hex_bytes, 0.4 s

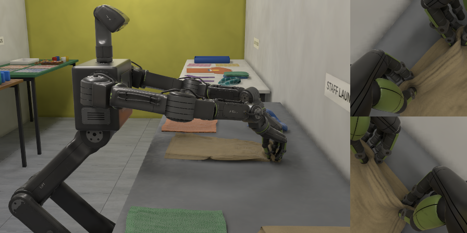R 361 519 1488, 3 99 16, 95 -7 29, 2, tips 15 35 125, 20 51 126, 6 53 127, -13 49 122, -28 48 109. L 379 522 1605, -5 100 -6, -89 -2 46, 0, tips 17 -44 121, 23 -59 126, 4 -56 124, -13 -53 122, -28 -54 109. Base. Camera 539, 0 24 97, 100 1 0

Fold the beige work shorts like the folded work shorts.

7FC7FE800800800800FFF8008008008008008008008008008008008008008008007FF8017FC800800800FFF7FB7EB8038008008008028167FD7FF8137F57FE80C800800800800
